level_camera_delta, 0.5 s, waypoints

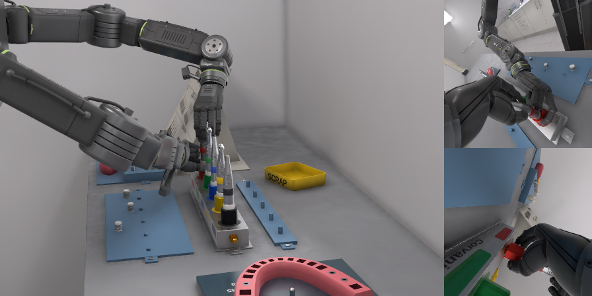R -51 458 1610, 80 41 43, -47 0 88, 24, tips 12 22 104, 19 60 105, 4 57 105, -8 35 47, -18 35 43. L -53 380 1610, 0 100 -1, 23 1 97, 15, tips 13 -25 105, 18 -53 105, 4 -52 106, -11 -51 103, -23 -55 91. Base. Camera 514, -1 25 97, 100 3 0

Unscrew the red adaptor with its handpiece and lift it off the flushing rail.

R499499500500493500485t503520493i500493498m500490496r500500501l501499501 L499499499501529499485t500496500i500505500m500508500r500508500l500509500 B500500500
